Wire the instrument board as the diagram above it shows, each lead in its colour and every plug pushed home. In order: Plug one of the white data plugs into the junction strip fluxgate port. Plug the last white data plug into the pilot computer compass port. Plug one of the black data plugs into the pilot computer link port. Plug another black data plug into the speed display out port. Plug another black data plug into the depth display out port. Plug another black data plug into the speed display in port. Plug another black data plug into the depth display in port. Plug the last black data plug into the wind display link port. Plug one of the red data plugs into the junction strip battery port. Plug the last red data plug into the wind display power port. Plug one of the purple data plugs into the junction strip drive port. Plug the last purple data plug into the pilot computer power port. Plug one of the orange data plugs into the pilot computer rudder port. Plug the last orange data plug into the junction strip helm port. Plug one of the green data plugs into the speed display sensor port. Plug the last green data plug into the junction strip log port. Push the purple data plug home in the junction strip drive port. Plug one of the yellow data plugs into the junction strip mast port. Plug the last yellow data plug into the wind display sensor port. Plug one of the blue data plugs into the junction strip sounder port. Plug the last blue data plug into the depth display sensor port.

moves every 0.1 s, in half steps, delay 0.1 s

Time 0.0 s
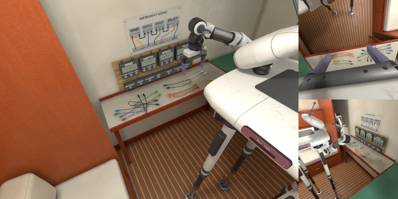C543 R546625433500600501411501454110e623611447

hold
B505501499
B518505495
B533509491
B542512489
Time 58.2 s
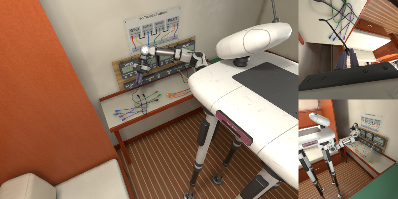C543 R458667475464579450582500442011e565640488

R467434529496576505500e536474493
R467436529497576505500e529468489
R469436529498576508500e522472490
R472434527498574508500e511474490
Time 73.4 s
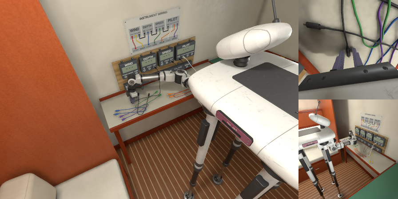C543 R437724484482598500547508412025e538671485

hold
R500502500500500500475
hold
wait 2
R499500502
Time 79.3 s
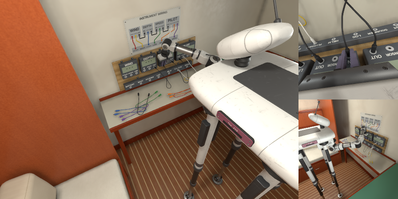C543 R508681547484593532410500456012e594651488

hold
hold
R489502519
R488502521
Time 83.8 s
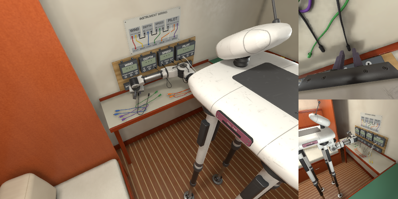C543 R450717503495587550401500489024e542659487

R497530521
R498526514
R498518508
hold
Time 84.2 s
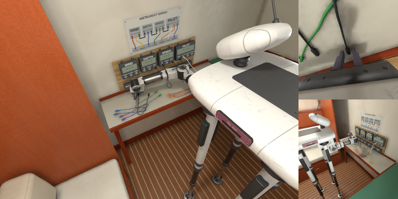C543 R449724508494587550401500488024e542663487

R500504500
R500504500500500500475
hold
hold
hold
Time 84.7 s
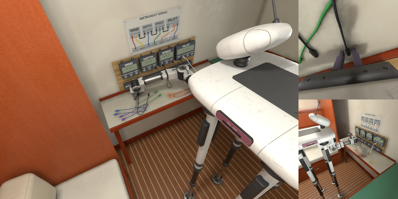C543 R449724508494586550401500488024e542664487

hold
hold
hold
hold
R503478499e500484500
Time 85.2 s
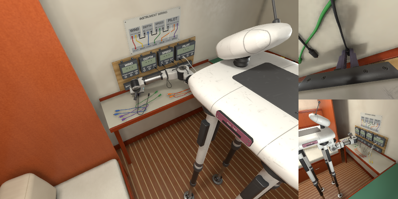C543 R449724508494586550401500488011e542664487

R506450496e506466501
R511424481502496501500e516456503
R518412466504494502500e521452503
R523406456506492501500e523448502
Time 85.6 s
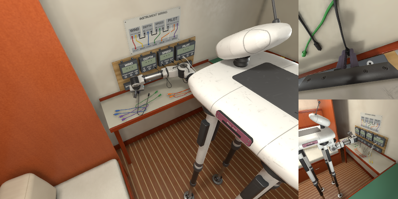C543 R450715506493586550401500487011e544658487

R526404448506492501500e527444499
R526404448506492501500e526442497
R526402450506492501500
R522398457508490502500
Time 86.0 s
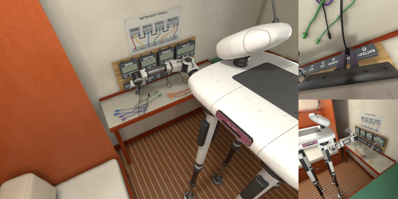C543 R455698497489584553402499482011e550647487

R519394465508490502500e517444488
R515390474510490502500e517438483
R509388480510490502500e515442483
R506388487510490502500e513448482
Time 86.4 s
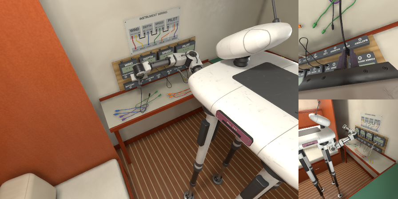C543 R460673488484580558404499474011e554635485

R503388493512490503500e512450479
R504386495512490503500e512452479
R502384496512490503500e513452477
R499384497511490505500e501470483
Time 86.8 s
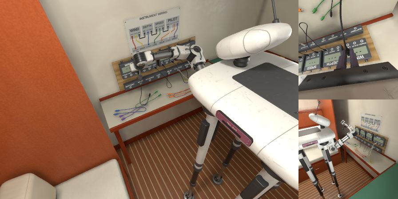C543 R461649485477574563406500466011e557624481

R498386499513490506500e493486490
R499390502511490505500e495478487
R502394501511492505500e501464478
R501412498509494504500
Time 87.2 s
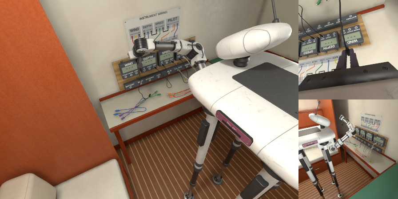C543 R461625485470568567409500459011e557618477

R500436500
R499454502504500502500e486492491
R499462502e479504497
R500478500e484506501
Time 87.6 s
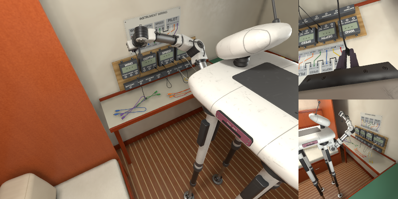C543 R461609485467565569410500457011e556613474

hold
R500500500
hold
hold
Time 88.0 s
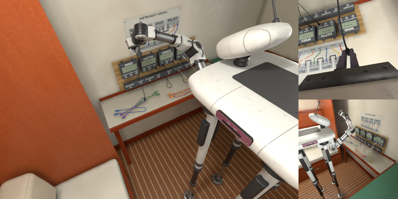C543 R461606485467564569410500457011e553614474

hold
hold
hold
hold
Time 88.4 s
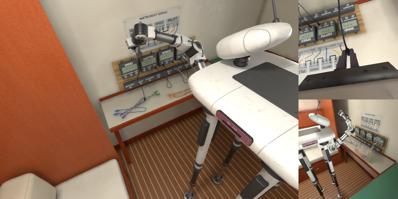C543 R461607485467564569410500457011e553614474

hold
hold
R486498502
R473496505
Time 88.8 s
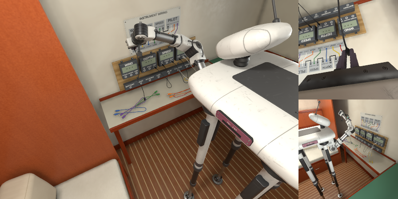C543 R461607485467564569410500457011e553614474

R466496506
R466496506
R468494507
R469492505e469506490
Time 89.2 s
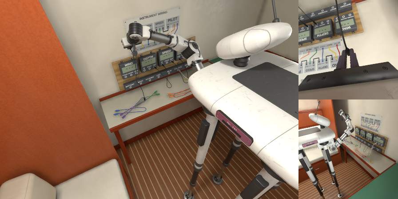C543 R454606486467564569410500457011e548614472

R471490506502498501500e466510493
R474486508e468508492
R479480508502500501500
R481476507504500502500
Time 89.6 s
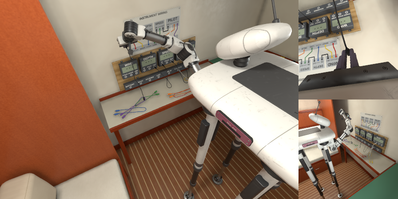C543 R449604488466564569410500456011e541615470

R483474508
R485474508504500502500e480496486
R486476507e475502488
R489478506e476502489
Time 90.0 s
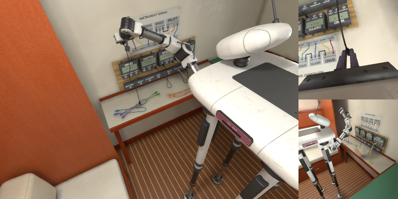C543 R445598489466562570410500456011e537613467

R492486503502500501500
hold
R500500500
hold
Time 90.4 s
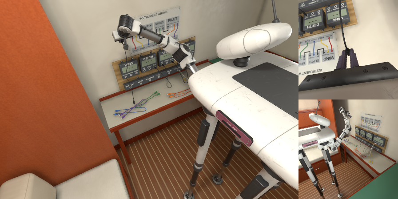C543 R443595490465561571410500456011e534614465

hold
hold
hold
hold
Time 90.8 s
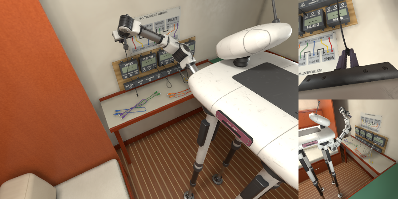C543 R443595490465561571410500456011e534614465

hold
hold
hold
hold
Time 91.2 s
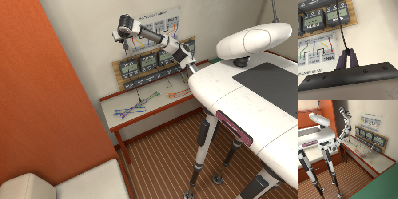C543 R443595490465561571410500456011e534614465

hold
hold
hold
hold
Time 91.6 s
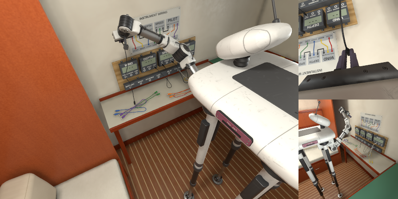C543 R443595490465561571410500456011e534614465

hold
hold
hold
hold
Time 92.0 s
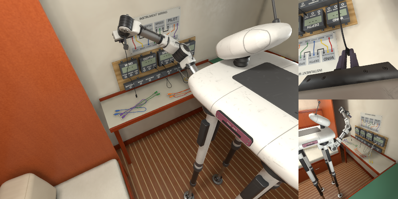C543 R443595490465561571410500456011e534614465

hold
hold
hold
hold
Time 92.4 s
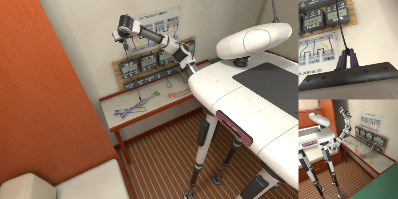C543 R443595490465561571410500456011e534614465

hold
hold
hold
hold
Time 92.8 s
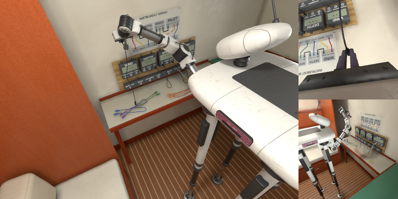C543 R443595490465561571410500456011e534614465

hold
hold
hold
hold
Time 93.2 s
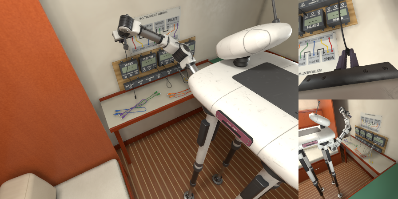C543 R443595490465561571410500456011e534614465

hold
hold
hold
hold
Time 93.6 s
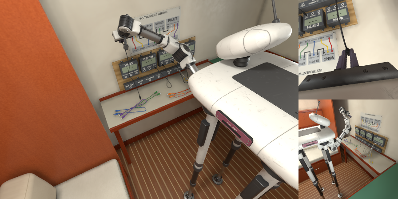C543 R443595490465561571410500456011e534614465

hold
hold
hold
hold
